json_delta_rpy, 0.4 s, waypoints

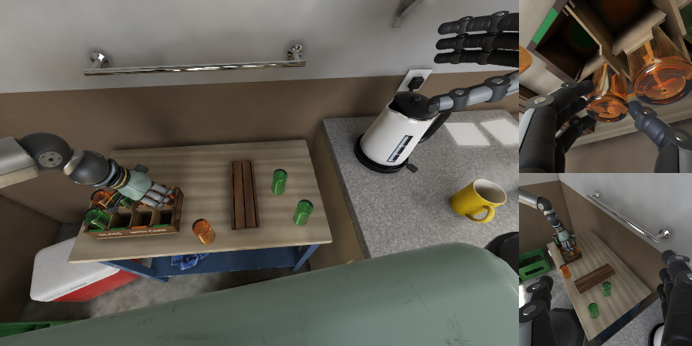R 353 -326 544, 57 69 -44, 79 -61 7, 126, tips 0 -75 145, 23 74 147, 0 74 147, -23 74 147. L 502 240 109, 18 -31 -93, 78 62 -5, 50, tips 0 36 145, 23 -22 147, 0 -31 147, -23 -17 147. Base. Camera 122 -14 709, 54 -10 -83, -19 -98 0

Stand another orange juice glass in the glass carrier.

{"right": {"position": {"x": 0.1, "y": -0.1, "z": 0.0}, "rotation": {"roll": 0.1, "pitch": 0.0, "yaw": 0.0}, "thumb": {"thumb_x": 0.0, "thumb_y": 0.1, "thumb_z": 0.0}, "index": {"index_x": 0.0, "index_y": -0.1, "index_z": 0.0}, "middle": {"middle_x": 0.0, "middle_y": -0.1, "middle_z": 0.0}, "ring": {"ring_x": 0.0, "ring_y": -0.1, "ring_z": 0.0}}, "left": {"position": {"x": -0.1, "y": -0.1, "z": 6.2}, "grip": 0.57, "thumb": {"thumb_x": 0.0, "thumb_y": 10.8, "thumb_z": 0.0}, "index": {"index_x": 0.0, "index_y": -17.9, "index_z": -1.1}, "middle": {"middle_x": 0.0, "middle_y": -11.1, "middle_z": 0.0}, "ring": {"ring_x": 0.0, "ring_y": -22.6, "ring_z": -0.2}}}
